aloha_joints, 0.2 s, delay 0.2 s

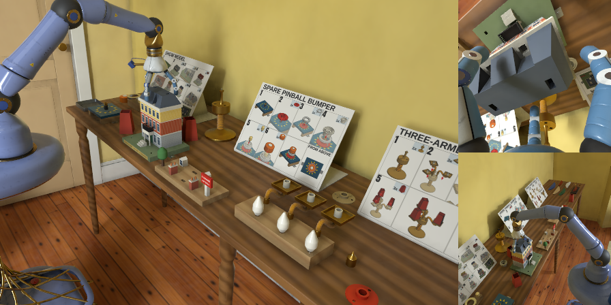R joints 1 37 9 71 -6 71 -24, 645 40 217, 1 0 -100, 85 52 0, 133, tips 0 -75 147, 65 38 147, -65 37 146. Torso joints 534. Base. Camera -68 -1307 701, 57 69 -44, 79 -62 4
[0.021, 0.639, 0.159, 1.234, -0.109, 1.240, -0.412, 0.94, 0.000, -0.075, 0.147, 0.065, 0.038, 0.147, -0.065, 0.037, 0.146, 0.534, 0.000, 0.000, 0.000]

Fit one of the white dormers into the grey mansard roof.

[0.091, 0.527, 0.145, 1.208, -0.075, 1.329, -0.418, 0.70, 0.000, -0.061, 0.147, 0.048, 0.027, 0.147, -0.047, 0.027, 0.146, 0.534, 0.000, 0.000, 0.000]
